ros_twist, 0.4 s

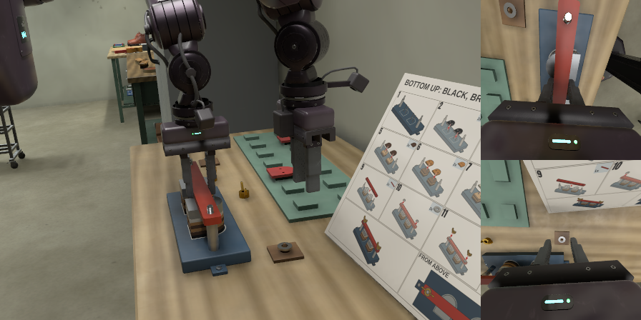R 529 -234 124, 0 0 -100, 0 -100 0, 38. L 385 -104 88, 0 0 -100, -100 8 0, 28. Base. Camera 236 -891 398, 26 91 -31, 95 -30 -7

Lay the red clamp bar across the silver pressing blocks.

right_twist: {linear: {x: 0.000, y: 0.000, z: 0.000}, angular: {x: 0.00, y: 0.00, z: 0.00}}
right_gripper: {position: 0.038}
left_twist: {linear: {x: 0.000, y: 0.000, z: -0.006}, angular: {x: 0.00, y: 0.00, z: 0.00}}
left_gripper: {position: 0.043}
cmd_vel: {linear: {x: 0.000, y: 0.000}, angular: {z: 0.000}}
